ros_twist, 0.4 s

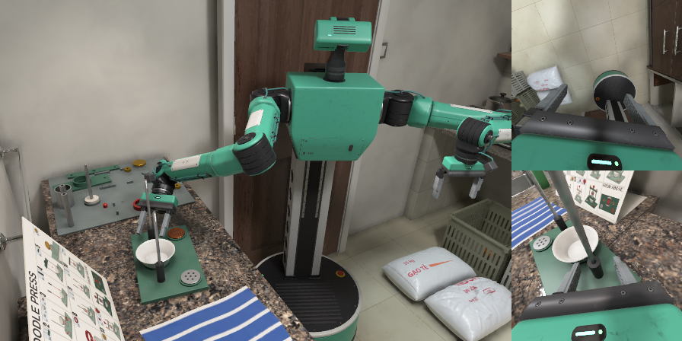R 448 -624 57, 81 -18 -56, -22 -98 -1, 63. L 448 317 188, 0 0 -100, 0 -100 0, 110. Base. Camera 1448 -391 814, -88 7 -47, 7 100 3

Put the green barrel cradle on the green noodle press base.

right_twist: {linear: {x: -0.005, y: 0.003, z: 0.004}, angular: {x: 0.00, y: 0.00, z: 0.00}}
right_gripper: {position: 0.092}
left_twist: {linear: {x: 0.000, y: -0.001, z: 0.000}, angular: {x: 0.00, y: 0.00, z: 0.00}}
left_gripper: {position: 0.110}
cmd_vel: {linear: {x: 0.000, y: 0.000}, angular: {z: 0.000}}
